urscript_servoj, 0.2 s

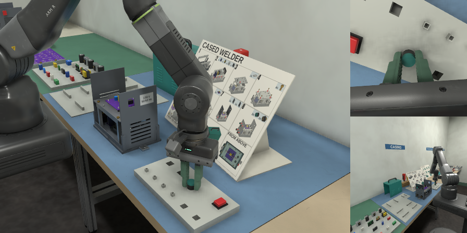R joints 47 56 87 0 37 -77, 357 -415 833, 0 0 -100, -50 86 0, 20. Torso joints 511. Base. Camera -54 -946 1339, 51 74 -44, 82 -57 0
servoj([0.8195, 0.9735, 1.5218, -0.0050, 0.6454, -1.3448])
rq_move(209)
set_torso([0.511])
set_base([0.000, 0.000, 0.0000])

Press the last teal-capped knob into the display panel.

servoj([0.8085, 0.9339, 1.5354, -0.0159, 0.6833, -1.3298])
rq_move(254)
